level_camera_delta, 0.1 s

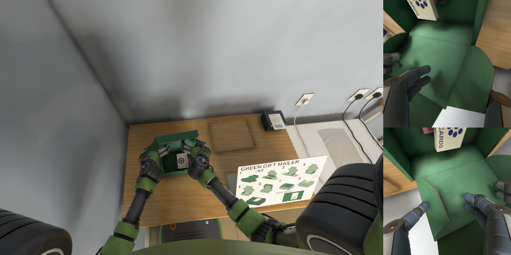R -7 848 412, -44 53 73, -90 -32 -31, 65, tips 0 -43 146, 12 39 147, -12 39 147. L -166 847 393, 27 53 80, -94 32 11, 67, tips 0 45 146, 12 -39 146, -12 -39 147. Base. Camera 1023, 0 86 51, 100 0 0

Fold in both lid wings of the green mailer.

R500501502500501498497t500499500i500495500m500495500 L499502502501499501496t500501500i500505500m500505500
